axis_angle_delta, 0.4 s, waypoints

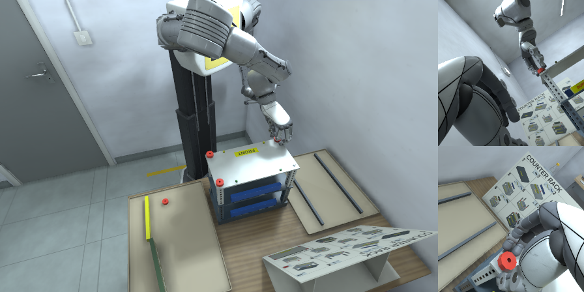R 533 -130 275, 0 0 -100, 99 -17 0, 34, tips 14 26 134, 26 75 136, 7 76 136, -11 43 71. L 369 80 163, 75 -52 -42, -34 24 -91, 19, tips 12 -8 134, 22 -42 120, 5 -43 116, -11 -41 115. Base. Camera 825 -733 871, -50 50 -71, 72 70 -2

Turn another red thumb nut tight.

right position: 0.2 0.1 -0.1; rotation: 0.47 0.19 -0.86 0.4; gripper: 2.2; thumb: 0.1 0.6 0.0; index: 0.0 -0.6 0.0; middle: -0.1 -0.6 0.0; ring: 0.0 0.0 0.0
left position: 0.0 0.1 0.0; thumb: 0.0 0.0 0.0; index: 0.0 0.0 0.0; middle: 0.0 0.0 0.0; ring: 0.0 0.0 0.0
base: 0.0 0.0 0.0
